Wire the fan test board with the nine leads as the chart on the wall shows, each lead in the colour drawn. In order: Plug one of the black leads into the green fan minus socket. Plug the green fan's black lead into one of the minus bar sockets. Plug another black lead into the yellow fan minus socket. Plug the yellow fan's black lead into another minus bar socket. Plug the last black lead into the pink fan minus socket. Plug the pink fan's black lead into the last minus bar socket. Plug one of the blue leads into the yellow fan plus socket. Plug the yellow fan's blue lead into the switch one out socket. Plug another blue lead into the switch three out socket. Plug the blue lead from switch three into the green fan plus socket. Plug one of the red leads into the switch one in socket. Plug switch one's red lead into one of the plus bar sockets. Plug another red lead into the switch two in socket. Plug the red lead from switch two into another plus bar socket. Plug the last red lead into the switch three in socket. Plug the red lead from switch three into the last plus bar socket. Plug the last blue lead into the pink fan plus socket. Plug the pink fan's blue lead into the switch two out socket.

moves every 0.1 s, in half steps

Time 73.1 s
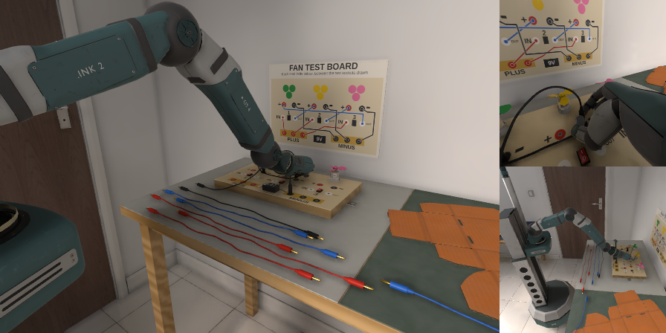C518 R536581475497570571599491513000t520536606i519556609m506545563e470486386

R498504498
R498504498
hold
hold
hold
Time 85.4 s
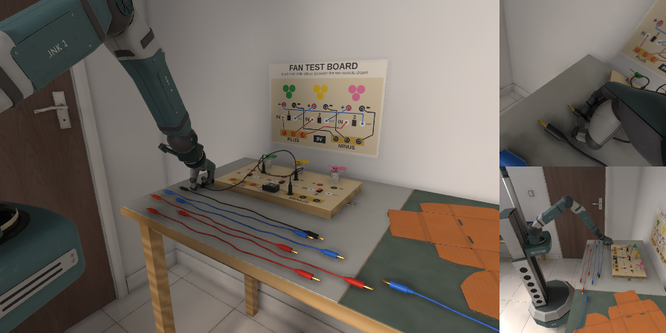C518 R459591480479597515560500580001t518535607i519559608m506544574e439471395

Ri500495500
Rt500499499i500497499
Rt501505496i501493496m500500497
Rt501511493i502489493
Rt501512493i502489493m500500497
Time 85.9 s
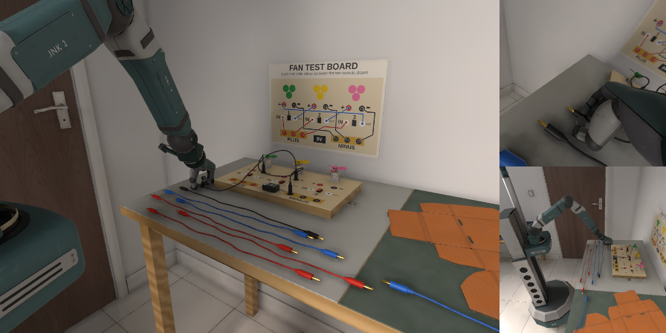C518 R459591480479597515560500580000t518536605i519556607m506544572e439471395

R500498500t501513494i502488494m500500497
R500492500m500500497
R500482500i502488493m500500497
R500472500t502513493m500500497
R500464500m500500497
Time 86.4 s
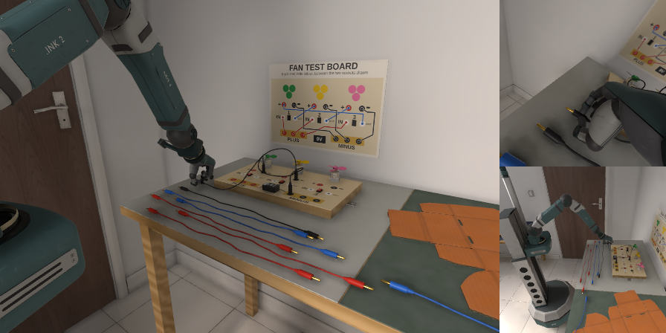C518 R459587480479597516560500580000t517536606i520556608m506544567e439469394

R500458500
R500464500m500500497
hold
R500496500
R500500500m500501498
